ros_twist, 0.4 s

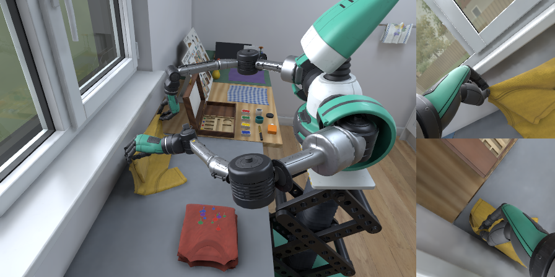R 671 -270 145, 71 0 -71, -71 -2 -71, 0, tips 14 36 124, 21 48 125, 8 50 126, -12 47 122, -28 49 109. L 671 101 184, 58 0 -81, -81 0 -58, 0, tips 15 -44 121, 16 -58 126, 5 -57 126, -12 -50 122, -28 -52 109. Base. Camera 356 834 783, 7 -83 -56, -99 -11 4

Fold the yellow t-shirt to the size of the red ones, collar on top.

right_twist: {linear: {x: -0.053, y: -0.006, z: -0.006}, angular: {x: -0.08, y: 0.02, z: -0.07}}
right_gripper: {position: 0.000}
right_thumb: {thumb_x: 0.000, thumb_y: 0.000, thumb_z: 0.000}
right_index: {index_x: 0.000, index_y: 0.000, index_z: 0.000}
right_middle: {middle_x: 0.000, middle_y: 0.000, middle_z: 0.000}
right_ring: {ring_x: 0.000, ring_y: 0.000, ring_z: 0.000}
right_little: {little_x: 0.000, little_y: 0.000, little_z: 0.000}
left_twist: {linear: {x: -0.057, y: 0.001, z: -0.007}, angular: {x: 0.06, y: 0.04, z: 0.06}}
left_gripper: {position: 0.000}
left_thumb: {thumb_x: 0.000, thumb_y: 0.000, thumb_z: 0.000}
left_index: {index_x: 0.000, index_y: 0.000, index_z: 0.000}
left_middle: {middle_x: 0.000, middle_y: 0.000, middle_z: 0.000}
left_ring: {ring_x: 0.000, ring_y: 0.000, ring_z: 0.000}
left_little: {little_x: 0.000, little_y: 0.000, little_z: 0.000}
cmd_vel: {linear: {x: 0.000, y: 0.000}, angular: {z: 0.000}}
